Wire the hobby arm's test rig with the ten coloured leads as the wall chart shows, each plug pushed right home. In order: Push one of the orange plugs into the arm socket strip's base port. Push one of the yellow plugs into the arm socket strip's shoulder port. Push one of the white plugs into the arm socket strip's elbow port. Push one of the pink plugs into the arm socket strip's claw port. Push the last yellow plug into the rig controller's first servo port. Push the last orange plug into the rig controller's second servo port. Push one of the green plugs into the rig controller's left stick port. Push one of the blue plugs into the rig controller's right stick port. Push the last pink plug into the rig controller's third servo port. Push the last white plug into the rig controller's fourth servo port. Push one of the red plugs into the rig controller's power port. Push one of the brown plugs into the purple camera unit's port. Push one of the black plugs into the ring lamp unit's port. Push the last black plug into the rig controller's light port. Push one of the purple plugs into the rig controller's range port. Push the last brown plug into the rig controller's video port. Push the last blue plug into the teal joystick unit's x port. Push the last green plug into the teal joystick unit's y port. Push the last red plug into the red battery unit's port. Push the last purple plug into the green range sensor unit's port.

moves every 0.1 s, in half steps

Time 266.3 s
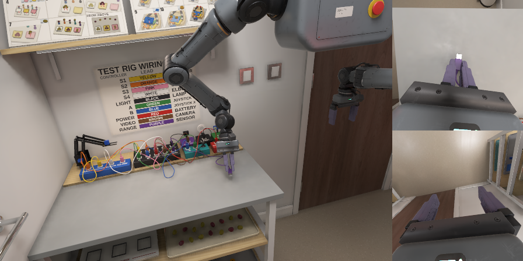C524 R661617501500600500402500481094e665548412 L525644463500588452400500500015e479531471

L501454556536496499500
L496460572536494501500e466456481
L496466580534494501500
L498468586536494501500
L498468586536494501500
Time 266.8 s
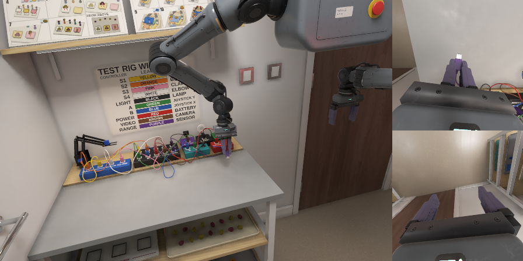C524 R661617501500600500402500481094e665548412 L524634480501598481400500496015e470520465

L498470584536494503500
L496470584536494503500
L498474582536492503500
L498478580536494503500e492486490
L498480580538494503500
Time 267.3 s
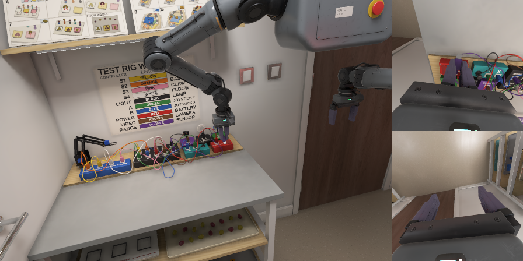C524 R661617501500600500402500481094e666548412 L524625506498598518401500489015e467516461

L496482578538494505500
L498488574536494505500
L500492574536494505500
L498496572538496507500
L498498568538496507500e516526516
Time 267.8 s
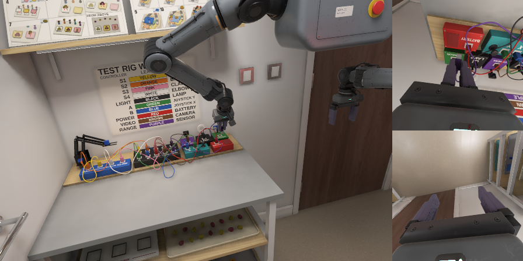C524 R661617501500600500402500481094e666548412 L523622525493588547401500483015e468519460

L496500568538494507500e521532527
L496504570536494507500e529540531
L499516562534496507500e539548533
L499526554530498507500e545552533
L501536536522498505500e541548525
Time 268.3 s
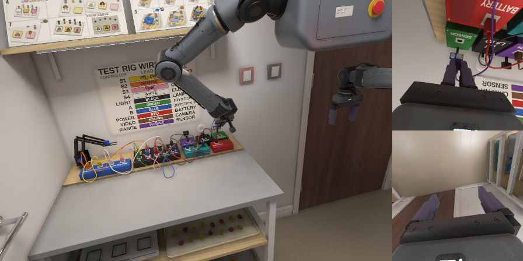C524 R661617501500600500402500481094e666548412 L522624544484566573402500479015e476529468

L502542518512498502500e536540517
L502536506504500502500
L502524502
L498512500
hold
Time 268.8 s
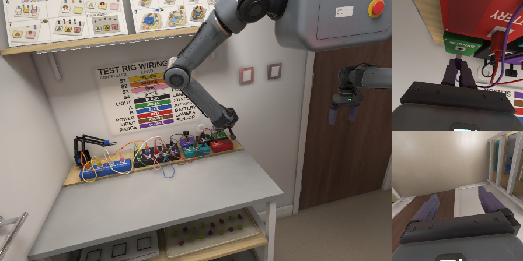C524 R661617501500600500402500481094e666548412 L522632546483562577402500478015e482536470

hold
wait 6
L500502500
L500506500
L500510500
L502512500
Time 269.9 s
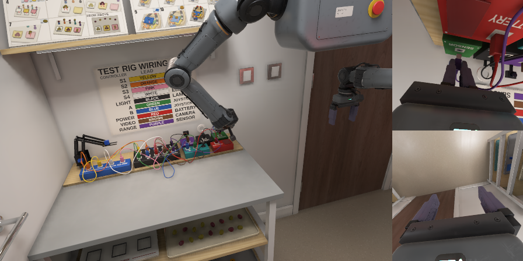C524 R661617501500600500402500481094e666548412 L522633546483562577402500478015e482536470

L502510500
L500510500
L498510500
L500510500
L500506500
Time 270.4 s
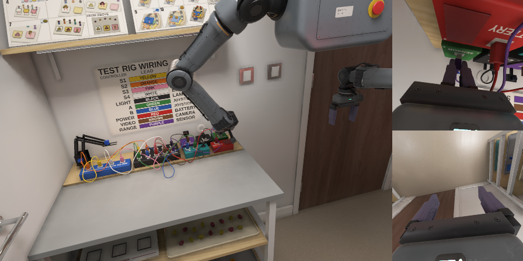C524 R661617501500600500402500481094e666548412 L522636547483562577402500478015e484538470

hold
hold
hold
hold
hold
L502506500
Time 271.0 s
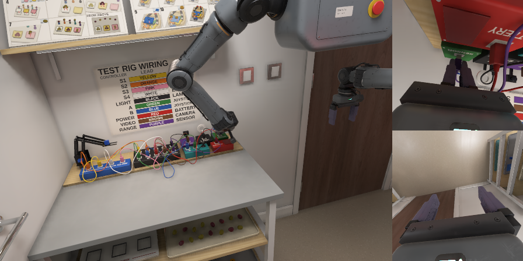C524 R661617501500600500402500481094e666548412 L522636547483562577402500478015e484538470

L502510500
L502510500
L502510500
L502512500
L502514500
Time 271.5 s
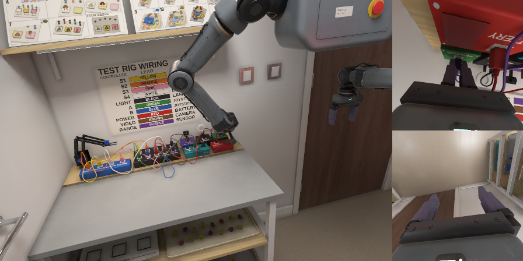C524 R661617501500600500402500481094e666548412 L522638547483561577402500478015e485539470

L502518500
L502518500
hold
L502506498
L502502498
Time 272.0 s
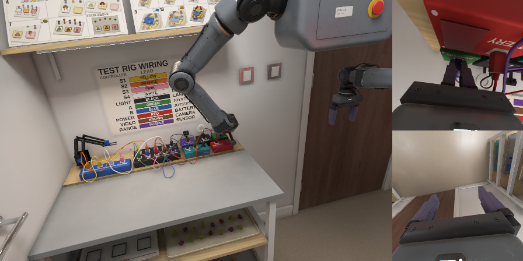C524 R661617501500600500402500481094e666548412 L522639547483561577402500478015e486540470

hold
hold
L502502498500500500513
hold
hold
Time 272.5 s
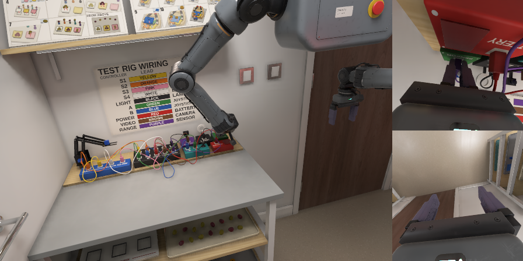C524 R661617501500600500402500481094e666548412 L522639546483561577402500478023e486540470

hold
hold
hold
L500496500
L502482492e488486502
L500466480
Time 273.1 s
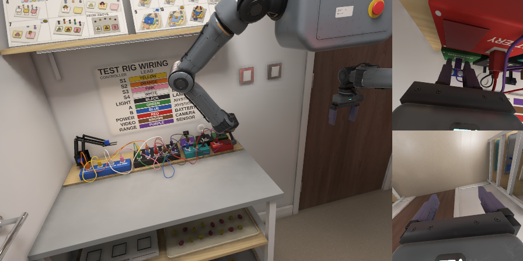C524 R661617501500600500402500481094e666548412 L523637546483562577402500478028e485539470

L491450462498500500500
L479440447496498498510
L457444439492496498500
L440454435490496498518e445436453
L430462430490496498500e447430447
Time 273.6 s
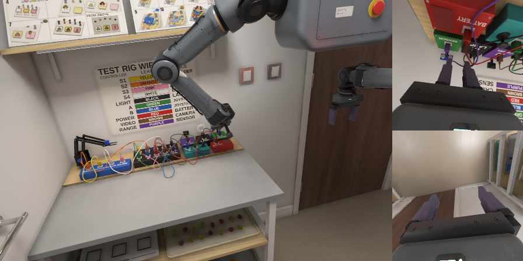C524 R661617501500600500402500481094e665548412 L514623531482566573403500476030e471526460

L428464432492496498523e453430441
L430466432490494498500
L430466432490494498508
L428464432490496498500
L428466430490496496508
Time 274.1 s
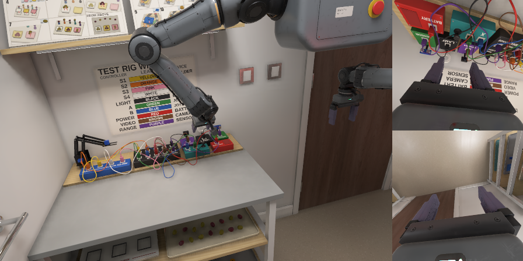C524 R661617501500600500402500481094e665548412 L494613512480573565404500471061e461505442

L428466432490494496500
L430466434490494498506
L435468438490496498500
L445472447492498496503
L455478457494498498500
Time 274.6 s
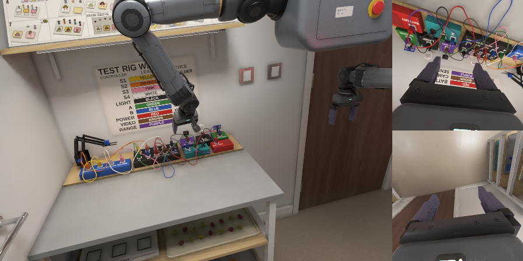C524 R661617501500600500402500481094e665548412 L476604495480579558406500467078e460485424

L465482465494496498500
L477488477
L484494488
L492498494
hold
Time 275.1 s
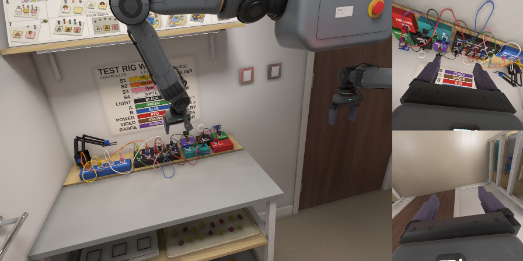C524 R661617501500600500402500481094e666548412 L470601489480581555406501466078e462478419

hold
hold
hold
hold
hold
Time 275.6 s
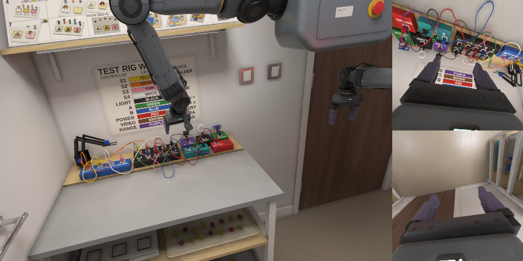C524 R661617501500600500402500481094e666548412 L470601489480581555406500465078e462478419

hold
hold
hold
hold
hold
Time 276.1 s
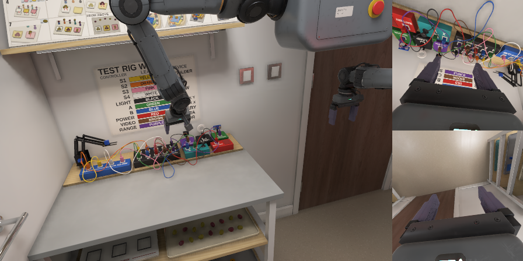C524 R661617501500600500402500481094e666548412 L470601489480581555406500465078e462478419

done
